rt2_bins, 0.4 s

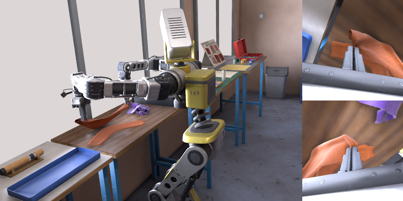R 398 -18 119, 1 1 -100, -67 -75 -1, 2. L 469 287 119, 1 0 -100, 25 -97 0, 3. Base. Camera -529 1356 614, 46 -84 -29, -88 -47 -7

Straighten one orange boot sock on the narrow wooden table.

0 99 135 100 128 128 128 254 98 135 100 128 128 128 253 128 128 128
